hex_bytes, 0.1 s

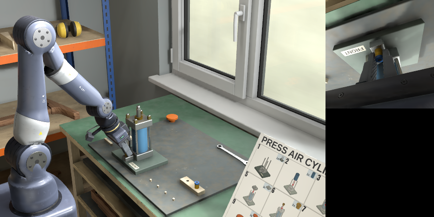R -145 764 1352, 35 91 23, -55 0 83, 14. Base. Camera 826, -1 40 92, 100 2 0

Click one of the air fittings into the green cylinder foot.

7F47FE7F8800800800A6B800800800
